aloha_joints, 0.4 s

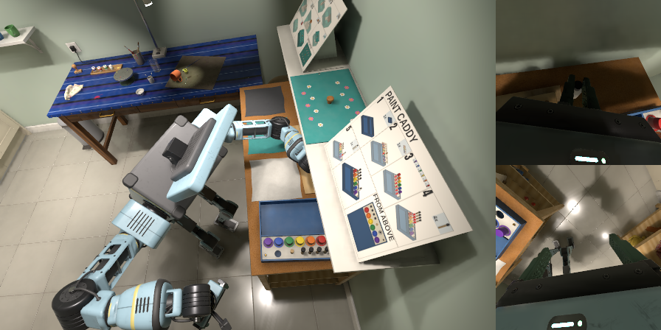R joints 7 131 37 105 126 -84 35, 469 -334 233, 0 0 -100, 0 -100 0, 110. L joints 99 46 -54 99 34 -80 52, 695 317 129, 74 16 -65, 19 -98 -2, 15. Torso joints 305. Base. Camera 672 -261 1127, -35 41 -84, 87 48 -12
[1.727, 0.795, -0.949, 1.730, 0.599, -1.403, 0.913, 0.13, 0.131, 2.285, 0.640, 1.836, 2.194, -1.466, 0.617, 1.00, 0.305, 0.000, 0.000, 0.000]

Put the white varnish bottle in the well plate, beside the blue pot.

[1.752, 0.759, -0.979, 1.911, 0.601, -1.543, 0.996, 0.09, 0.129, 2.284, 0.639, 1.837, 2.193, -1.465, 0.618, 1.00, 0.306, 0.000, 0.000, 0.000]
